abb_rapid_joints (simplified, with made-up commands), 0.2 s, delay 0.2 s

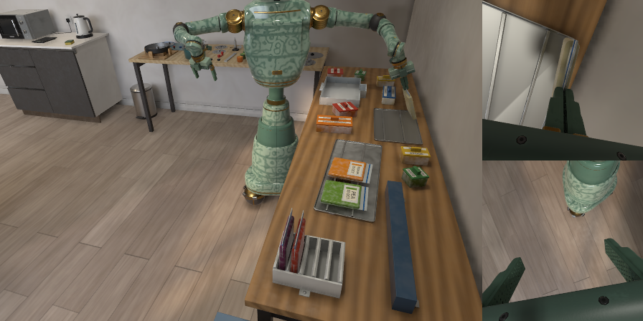R joints 51 83 -53 115 144 -124 100, 294 -397 1094, -31 14 -94, 42 91 0, 110. L joints 50 84 -61 86 89 -89 27, 381 653 1034, 5 39 -92, 12 91 40, 1. Torso joints 447. Base. Camera 2046 -68 1702, -83 -8 -55, -6 100 -6
T_ROB_R: MoveAbsJ [51.4,82.9,-52.6,114.9,144.3,-124.2,100.1], v10, fine, tool0;
T_ROB_R: g_MoveTo 110.0;
T_ROB_L: MoveAbsJ [50.2,83.9,-61.5,86.2,88.6,-89.1,26.7], v10, fine, tool0;
T_ROB_L: g_MoveTo 1.3;
Set_torso [446.9];
Set_base [0.0,0.0,0.0];

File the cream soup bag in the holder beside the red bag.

T_ROB_R: MoveAbsJ [51.4,83.0,-52.6,114.8,144.2,-124.1,99.9], v10, fine, tool0;
T_ROB_L: MoveAbsJ [59.8,80.8,-53.9,67.2,111.2,-106.8,11.5], v400, fine, tool0;
T_ROB_L: g_MoveTo 0.0;
Set_base [-0.2,0.0,0.0];
